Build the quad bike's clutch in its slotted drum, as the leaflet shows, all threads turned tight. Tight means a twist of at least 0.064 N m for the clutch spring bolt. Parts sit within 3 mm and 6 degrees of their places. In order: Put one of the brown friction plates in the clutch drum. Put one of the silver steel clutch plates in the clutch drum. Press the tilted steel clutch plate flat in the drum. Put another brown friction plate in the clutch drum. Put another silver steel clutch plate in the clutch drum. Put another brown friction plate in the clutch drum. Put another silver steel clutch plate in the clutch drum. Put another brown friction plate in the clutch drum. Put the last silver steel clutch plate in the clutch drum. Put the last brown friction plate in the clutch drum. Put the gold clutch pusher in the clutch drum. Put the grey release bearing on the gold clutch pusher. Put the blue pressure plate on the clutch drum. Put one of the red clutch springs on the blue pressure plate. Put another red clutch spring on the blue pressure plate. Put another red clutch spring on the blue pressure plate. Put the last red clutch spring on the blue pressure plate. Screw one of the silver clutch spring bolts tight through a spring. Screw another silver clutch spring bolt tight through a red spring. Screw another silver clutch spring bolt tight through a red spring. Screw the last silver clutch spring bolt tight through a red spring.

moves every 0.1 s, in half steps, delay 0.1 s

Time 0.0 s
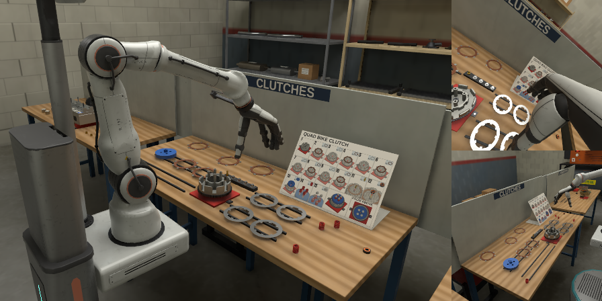C521 R532614561501600500575499566136t521485675i530648677m506649678r482650673l460647646e426524481

hold
Ri499500500m500497500
Ri497500500m500473498r500485502l500497502
Ri494500500m501437479r501441491l502469509
Ri493500499m502423446r502416458l509424494
Rm503444439r503429424l511413454
Rm502476456r501467433l506445432
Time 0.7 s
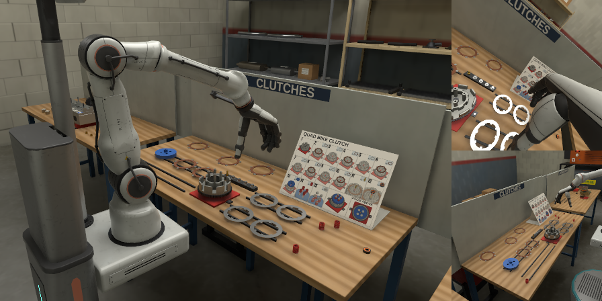C521 R532614561501600500575499566119t521485675i525648677m506601667r483609671l461627653e426524481

Rm501495483r501494465l502484451
R500500500m500498491l499502479
Rm500500493r501500497l501502495
R499502499r501500498l501501496
R500512497l501500497e500514500
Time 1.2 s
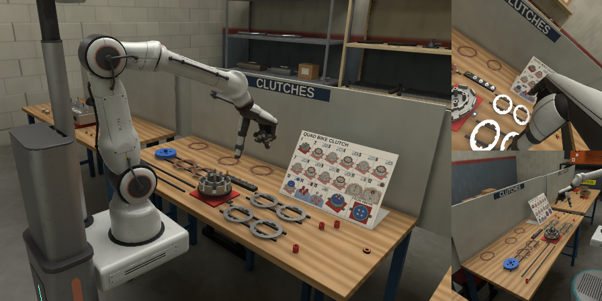C521 R532614561501600500575499566097t521484675i522643678m508561607r485557595l469555587e426524481

R501526499e500530500
R500538500e500540500
R500548500e501542501
R499554499e501542501
R499548499e500542500
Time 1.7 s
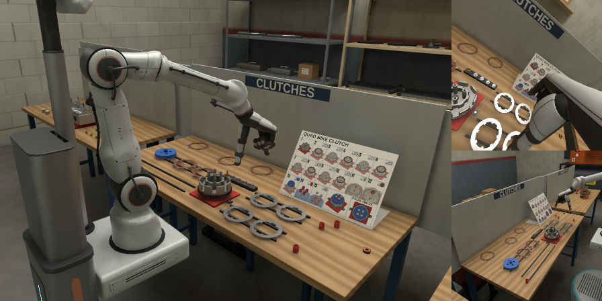C521 R532622561501600500575499566097t521484675i522643678m509562605r486557594l470555585e426531481

R499540499e500542500
R501536499e500540500
R501538499e500540500
R499538499e500542500
R499540499e499542499
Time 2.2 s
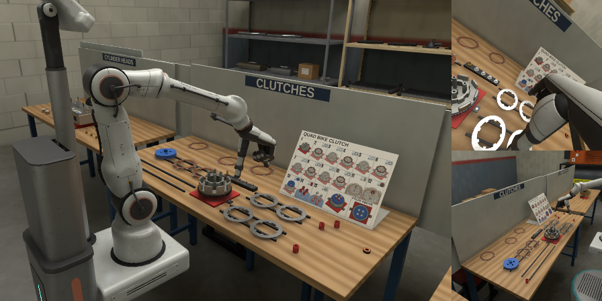C521 R532633561501600500575499566097t521484675i522643678m509562605r486557594l470555585e426543481

R500538500e500540500
R500540500e500540500
R500538500e500540500
R500534497e499540499
R500524497e496540499
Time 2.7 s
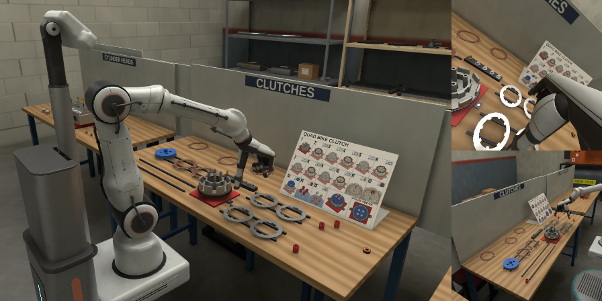C521 R532646561501600500575499566097t521484675i522643678m509562605r486557594l470555585e426554481

R500510500
R500500500
hold
hold
hold
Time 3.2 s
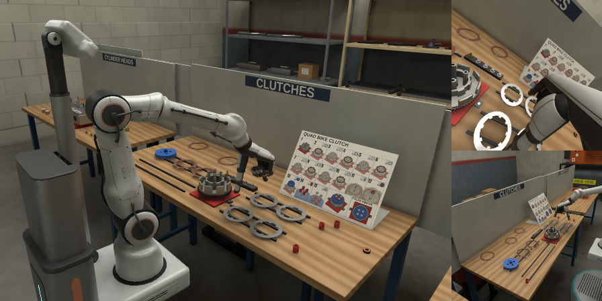C521 R532649561501600500575499566097t521484675i522643678m509562605r486557594l470555585e426559481

R490488515t500501501i499500500
R478476538500498500500t500505501
R463476568500494500500
R451488593500492500500t500504501
R443494607500492500500
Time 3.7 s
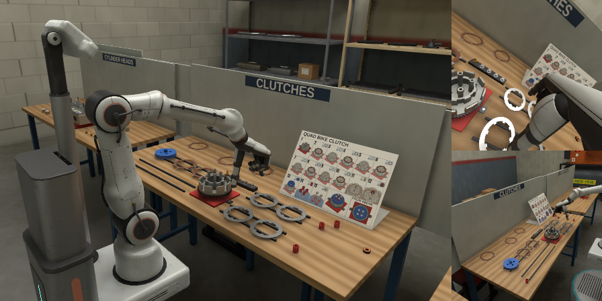C521 R527645570501600500574499568092t522489676i521643678m509562605r486557594l470555585e427559480

R441498608500494500500
R440504610503494500500
R440510607503492500500
R440514607501492501500
R443516607503492503500
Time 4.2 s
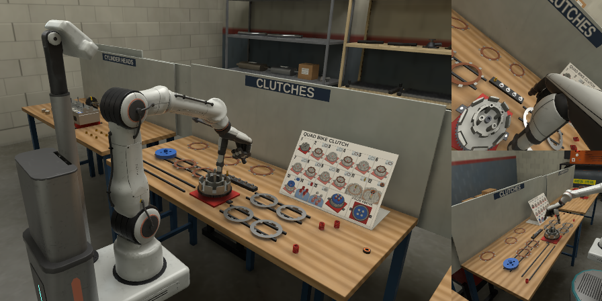C521 R511645600501600499569499572091t522490677i521643678m509562605r486557594l470555585e436558488

R443518607504492501500
R441516606503492500500
R441516606503492500500
R444518606504494501500
R444524603504494501500
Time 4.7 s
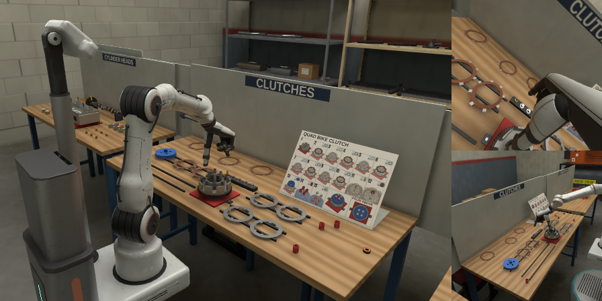C521 R494650630501600499563500577091t522490677i521643678m509562605r486557594l470555585e443560507

R444534600503492500500
R457560579503494500500
R471582556504496501500
R487578527
R496558507
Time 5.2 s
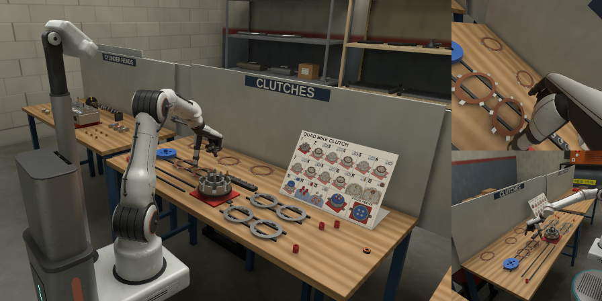C521 R481664654501600499559500580091t522490677i521643678m509562605r486557594l470555585e445568527

R500530497
R501510496
hold
hold
hold
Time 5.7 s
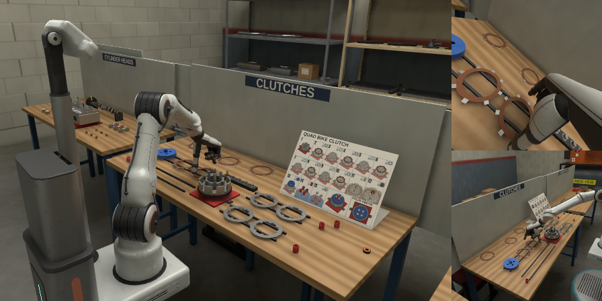C521 R481672655500600501559499581091t522490677i521643678m509562605r486557594l470555585e445569530

hold
R501498496
R501496496
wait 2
R500498497
hold
R497504500
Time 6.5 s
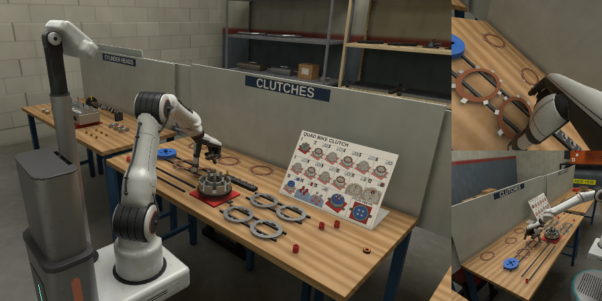C521 R481672655500600501559499581091t522490677i521643678m509562605r486557594l470555585e445569530

R491514503
R491522503
R496524501
R499526499
R500526497
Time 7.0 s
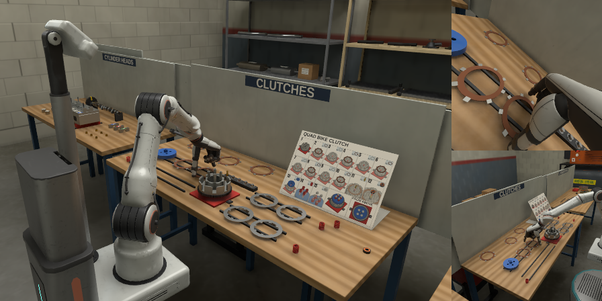C521 R480677656500600501559499581091t522490677i521643678m509562605r486557594l470555585e445570532

R500518497
R500506497
Rt500505500i501496500
hold
Rt500505500i500495500
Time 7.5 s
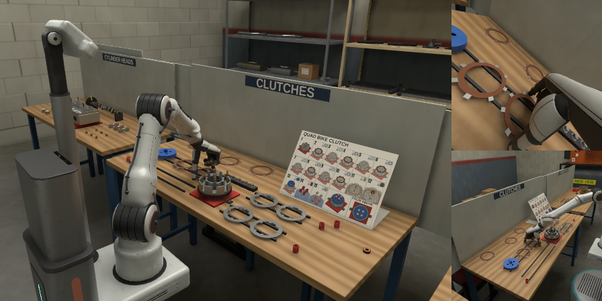C521 R480680656500600501559499581090t521490677i521642678m509562605r486557594l470555585e446571534

Rt500505500i500495500
Rt500506500i500494500
Rt500506500i500494500
Rt500506500i500494500
Rt500507500i500493500
Rt500503501i500497501
Rt500507501i500494501m500500499r500500499l500501499
Rt500510502i500490502m500500495r500500496l501501496
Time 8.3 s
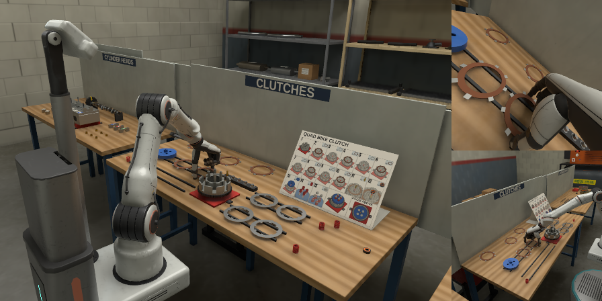C521 R479680656500600501559499581078t521498676i521634678m509562605r486557594l470555585e446571534

Rt500510501
Rm500500495r500500496l501501496
Rm501500496r500500496l501501496
Rm501500496r500500496
Rm500500496r500501496l500501497
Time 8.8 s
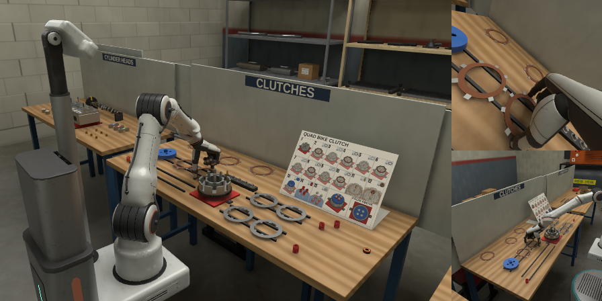C521 R479680656500600501559499581077t521499677i521633678m509562598r486557587l470557579e446571534

Rm500500496r500501496l500501497
R503488492499502499500m500500496r499501496l500501497
R504466482499504499500i501491501m500500496r499501496l500501497
R510434465500510500500
R517412441500516500500m500501497r500502498l500501498
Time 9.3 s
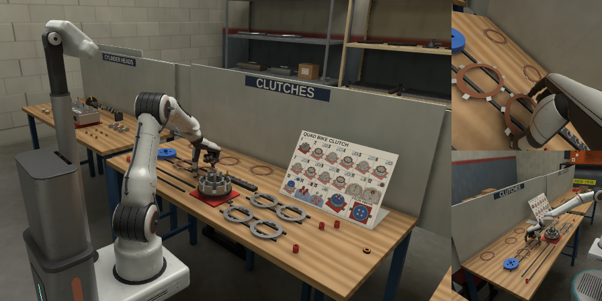C521 R480677654501600501560499580077t521499677i521633678m509562592r486558582l470558574e445570532

R522404422500522500500
R525402411500526500500
R526412401497528500500m500501499r499502499
R531430386497532500500
R535460379497534500500
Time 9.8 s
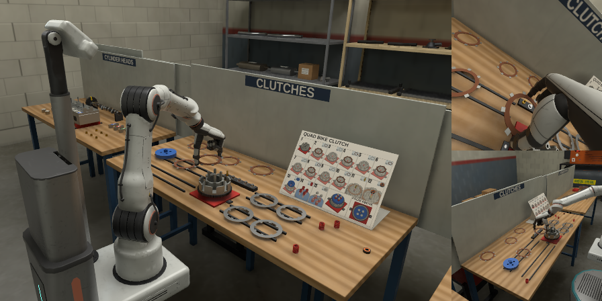C521 R487651631501600502578498563077t521499677i522633678m509563589r486560580l469559572e441561509

R536486374497536500500
R529506390494532500500
R523512415494524500500
R516512448496514499500
R507506479
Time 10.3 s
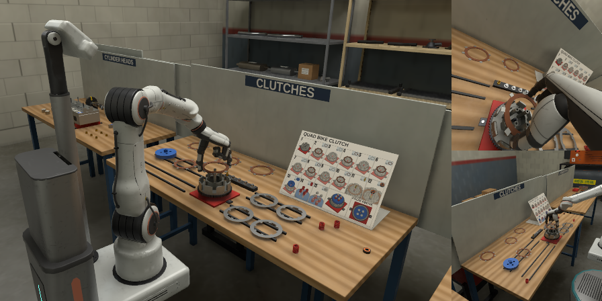C521 R495650603501600502592499540078t521499677i522633678m509564589r485561580l469559572e437558489

hold
hold
hold
hold
R494520500
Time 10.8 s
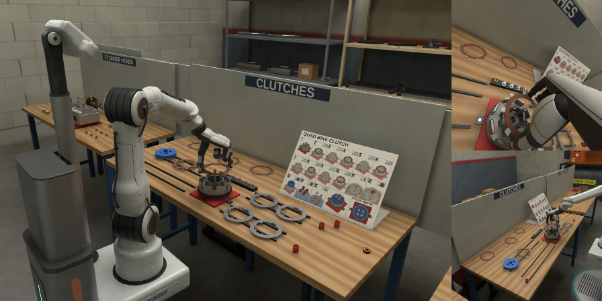C521 R495650602501600500592499539078t521499677i522633678m509564589r485561580l469559572e436558488

R491538503
R494542503
R497532500
R499526499
R500518497
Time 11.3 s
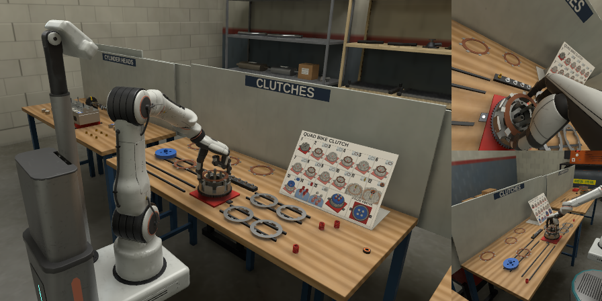C521 R494659603501600500592499539078t521499677i522633678m509564589r485561580l469559572e437558492

R500508497
R500502497t501507501i500493501
Rt500502500i500498500
Rt500499500i500501500
Rt500499500i500501500
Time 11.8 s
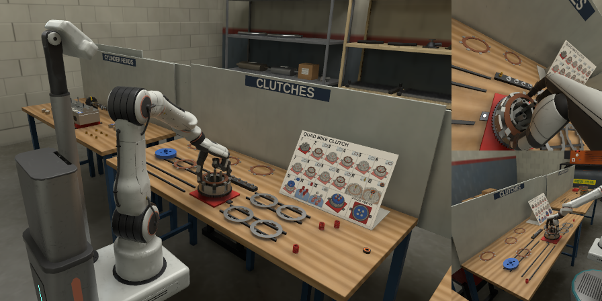C521 R494661602501600500592499539078t521499677i522633678m509564589r485561580l469559572e438558493

Rt500498500i500502500
Rt500498500i500502500
Rt500494500i500505500m500499503r500499502l500499502
Rt500494500i500506500m500499508r500498506l500500504
Rm500497510r500498505l501497507
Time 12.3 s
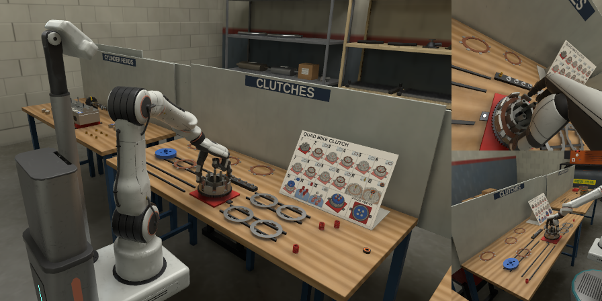C521 R494661602501600500592499539086t521494676i521639678m509563591r485560581l469559573e438558492

Rm500498510r500498509l501499504
Rm500500508l501497507
Rm500501506r500499507
Rr500500503l501498504
Rr500500502l501500502
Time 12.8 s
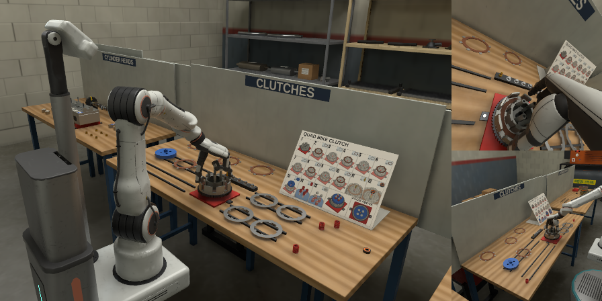C521 R494661602501600500592499539090t521491676i521642678m509562604r486557591l469556582e438558492

Rr500500501
R501494499
R504472493500498500500
R511454483500496500500t500499500i500501500
R534470452501488501500
R559502420500482503500
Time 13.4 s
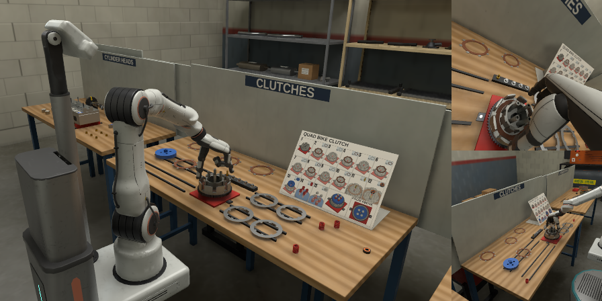C521 R496655600502600501591498542091t521490676i521643678m509562605r486557594l470555584e437558489

R570520403501478501500
R569524404501478499500
R560522416500480497500
R552518427499484499500
R547516434500486500500
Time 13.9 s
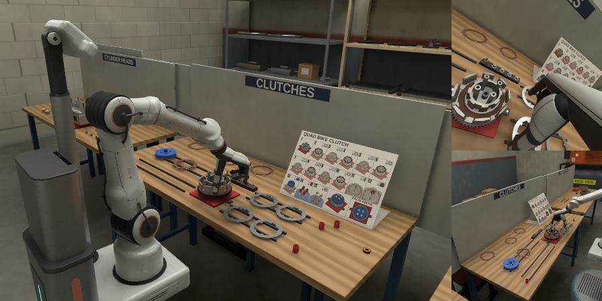C521 R513660576501600501581499559091t521490676i521643678m509562605r486557594l470555584e428559478

R544516437500486500500
R544514440499486499500
R541514442499486499500
R541516442500486500500
R544516440500486500500
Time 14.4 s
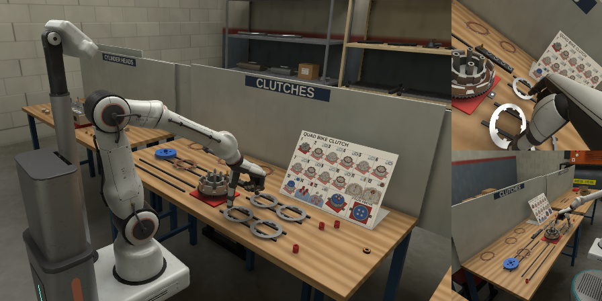C521 R524664561500600501573499568091t521490676i521643678m509562605r486557594l470555584e425559480

R544514440499484499500
R546516435499484499500
R556520426499482499500
R556520426500482500500
R544516440500486500500
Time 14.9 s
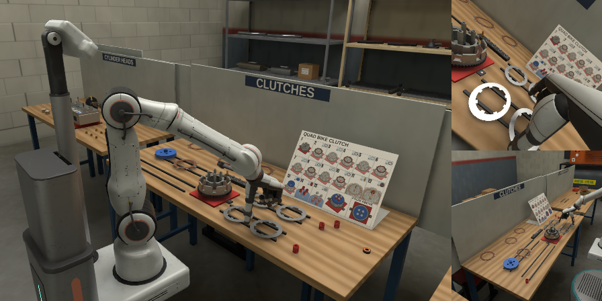C521 R539670541500600501561499579091t521490676i521643678m509562605r486557594l470555584e433558487

R529510461499490499500
R511504483
hold
hold
hold
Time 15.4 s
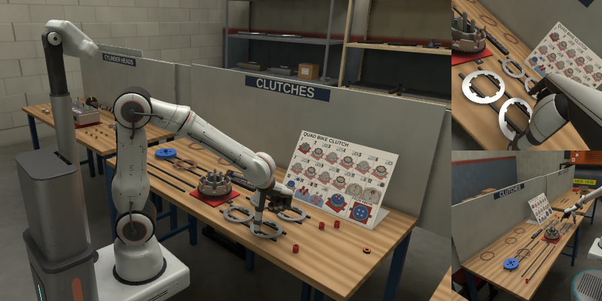C521 R545672534500600501556499583091t521490676i521643678m509562605r486557594l470555584e441558489

hold
hold
R497500500
hold
R499500501
hold
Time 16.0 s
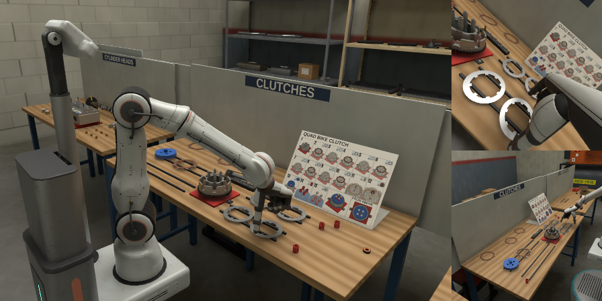C521 R544672534501600501556499583091t521490676i521643678m509562605r486557594l470555584e441558488

hold
R499520499
R499538499
R499544499
R500532500
R497518500
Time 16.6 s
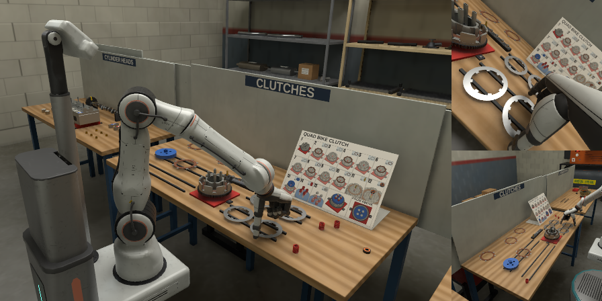C521 R544678534500600501556499583091t521490676i521643678m509562605r486557594l470555584e444558489

Rt500504500i500497500
Rt500506500i500494500
Rt500506500
Rt500507500i500494500
Rt500508501i500494501
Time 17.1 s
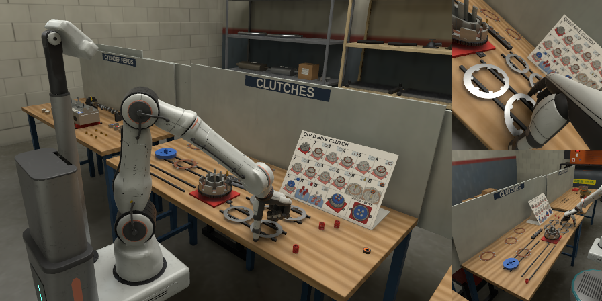C521 R544681534500600501556499583087t521492676i521639678m509562605r486557594l470555584e446559489

Rt500509501i500493501
Rt500509501i500493501
Ri500495500
Rt500503501i500495500
Rt500505501i500498501
Rt501509501i501494501m500500496r500500497l500501497
Rm500499495r500500496l501500496
Rr500500496l501501496
